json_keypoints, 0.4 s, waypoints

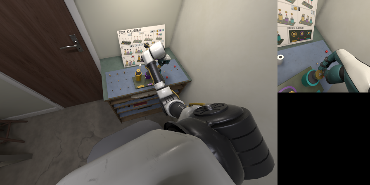R 500 -431 142, 2 -1 -100, 34 -94 2, 0, tips 11 53 117, 24 54 126, 9 58 126, -10 42 57, -22 41 51. Base. Camera 59 -36 672, 47 -22 -86, -42 -91 0
{"arm": {"points": [498.1, -430.0, 262.1, 496.8, -421.9, 141.9, 503.6, -440.7, 142.2], "thumb": [11.1, 53.2, 117.5], "index": [24.0, 54.3, 125.8], "middle": [9.0, 58.2, 126.5], "ring": [-9.8, 42.4, 56.7], "little": [-21.8, 41.5, 51.5]}, "base": [0.0, 0.0, 0.000]}

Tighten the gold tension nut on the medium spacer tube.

{"arm": {"points": [496.0, -422.4, 258.7, 478.2, -393.7, 138.6, 516.1, -450.5, 138.8], "thumb": [16.5, 8.7, 124.1], "index": [23.7, 74.2, 125.2], "middle": [6.6, 74.2, 125.8], "ring": [-9.8, 40.2, 65.2], "little": [-21.5, 39.3, 57.3]}, "base": [-0.2, 0.0, 0.000]}
